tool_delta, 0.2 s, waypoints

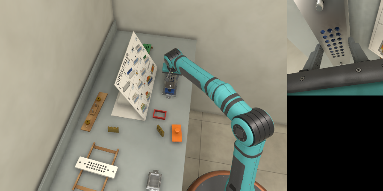R 175 1126 1081, 6 94 33, -98 0 19, 56. Base. Camera 1185, 0 77 64, 100 -1 0

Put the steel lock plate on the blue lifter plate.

R503500506500500500487 B500500500
